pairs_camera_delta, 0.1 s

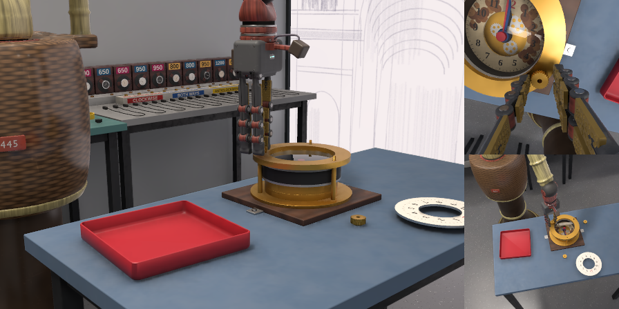R 48 -25 1045, 1 97 23, -53 20 -83, 32. Camera 334, -1 -97 -23

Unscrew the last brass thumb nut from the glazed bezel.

position x=+1 y=+1 z=+1 rotation rx=+0.1 ry=+0.3 rz=+0.0 grip=+1
